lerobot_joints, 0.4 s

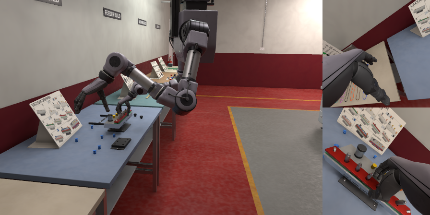R joints -17 22 104 11 -51 18, 394 -391 105, 0 2 -100, 99 -15 -1, 40, tips 15 19 124, 23 75 126, 5 73 125, -13 74 122, -34 73 110. L joints 10 30 120 26 -90 14, 498 375 335, 0 0 -100, -100 0 0, 96, tips 15 12 123, 26 -105 124, 5 -106 125, -16 -106 122, -40 -102 103. Torso joints 689. Base. Camera 343 1475 615, -11 -96 -24, -99 11 1
{"right_j1.pos": -16.8, "right_j2.pos": 21.6, "right_j3.pos": 104.3, "right_j4.pos": 10.9, "right_j5.pos": -51.0, "right_j6.pos": 18.2, "right_grip.pos": 42, "right_thumb_x.pos": 15.0, "right_thumb_y.pos": 18.9, "right_thumb_z.pos": 124.1, "right_index_x.pos": 23.0, "right_index_y.pos": 74.9, "right_index_z.pos": 125.5, "right_middle_x.pos": 5.0, "right_middle_y.pos": 73.4, "right_middle_z.pos": 124.9, "right_ring_x.pos": -13.2, "right_ring_y.pos": 73.6, "right_ring_z.pos": 121.7, "right_little_x.pos": -33.5, "right_little_y.pos": 73.1, "right_little_z.pos": 109.5, "left_j1.pos": 10.1, "left_j2.pos": 29.6, "left_j3.pos": 120.0, "left_j4.pos": 26.1, "left_j5.pos": -89.7, "left_j6.pos": 14.3, "left_grip.pos": 100, "left_thumb_x.pos": 15.0, "left_thumb_y.pos": 12.0, "left_thumb_z.pos": 123.1, "left_index_x.pos": 25.9, "left_index_y.pos": -105.5, "left_index_z.pos": 124.4, "left_middle_x.pos": 5.0, "left_middle_y.pos": -106.2, "left_middle_z.pos": 125.3, "left_ring_x.pos": -16.1, "left_ring_y.pos": -106.3, "left_ring_z.pos": 121.7, "left_little_x.pos": -39.7, "left_little_y.pos": -102.0, "left_little_z.pos": 103.2, "t1.pos": 689.2, "forward.pos": 0.0, "left.pos": 0.0, "turn_left.pos": 0.0}

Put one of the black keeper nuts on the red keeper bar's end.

{"right_j1.pos": -17.9, "right_j2.pos": 24.6, "right_j3.pos": 110.7, "right_j4.pos": 12.0, "right_j5.pos": -56.0, "right_j6.pos": 21.2, "right_grip.pos": 55, "right_thumb_x.pos": 14.6, "right_thumb_y.pos": 11.2, "right_thumb_z.pos": 124.1, "right_index_x.pos": 23.9, "right_index_y.pos": 81.9, "right_index_z.pos": 125.5, "right_middle_x.pos": 5.0, "right_middle_y.pos": 82.3, "right_middle_z.pos": 124.9, "right_ring_x.pos": -14.2, "right_ring_y.pos": 82.8, "right_ring_z.pos": 121.7, "right_little_x.pos": -35.8, "right_little_y.pos": 82.4, "right_little_z.pos": 109.5, "left_j1.pos": 10.1, "left_j2.pos": 29.6, "left_j3.pos": 120.0, "left_j4.pos": 26.1, "left_j5.pos": -89.7, "left_j6.pos": 14.3, "left_grip.pos": 100, "left_thumb_x.pos": 15.0, "left_thumb_y.pos": 11.9, "left_thumb_z.pos": 123.1, "left_index_x.pos": 25.9, "left_index_y.pos": -105.4, "left_index_z.pos": 124.4, "left_middle_x.pos": 5.0, "left_middle_y.pos": -106.2, "left_middle_z.pos": 125.3, "left_ring_x.pos": -16.1, "left_ring_y.pos": -106.3, "left_ring_z.pos": 121.7, "left_little_x.pos": -39.7, "left_little_y.pos": -102.0, "left_little_z.pos": 103.2, "t1.pos": 689.2, "forward.pos": 0.1, "left.pos": 0.1, "turn_left.pos": 0.0}
